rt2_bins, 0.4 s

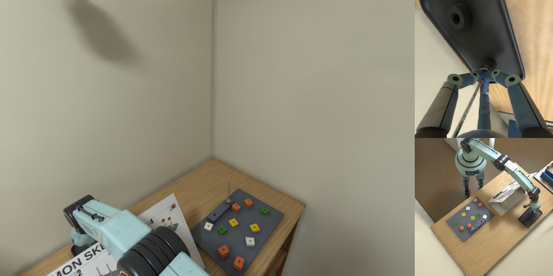R 598 530 55, 30 26 -92, -90 39 -19, 1, tips 0 -9 146, 5 5 144, -7 5 145. Base. Camera 55 188 739, 87 -18 -46, -21 -98 0

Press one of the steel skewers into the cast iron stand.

0 128 128 139 128 128 128 255 128 129 128 127 126 129 129 127 128 128 128 128
